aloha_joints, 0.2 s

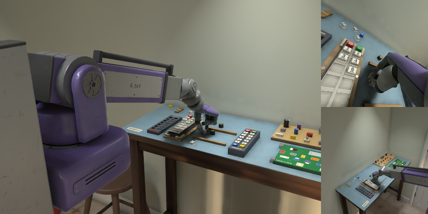R joints 0 73 88 -18 -39 30, 704 -23 12, 0 0 -100, 95 -33 0, 0, tips 15 36 121, 16 62 122, 7 34 82, -8 30 75, -17 31 66. Torso joints 681. Base. Camera -411 -571 559, 78 53 -34, 55 -83 -3
[0.001, 1.276, 0.088, -0.319, -0.682, 0.517, 0.00, 0.015, 0.036, 0.121, 0.016, 0.062, 0.122, 0.007, 0.034, 0.082, -0.008, 0.030, 0.075, -0.017, 0.031, 0.066, 0.681, 0.000, 0.000, 0.000]

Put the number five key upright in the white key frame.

[0.002, 1.280, 0.087, -0.317, -0.685, 0.514, 0.00, 0.016, 0.047, 0.118, 0.018, 0.050, 0.119, 0.007, 0.032, 0.079, -0.009, 0.030, 0.072, -0.016, 0.030, 0.062, 0.681, 0.000, 0.000, 0.000]
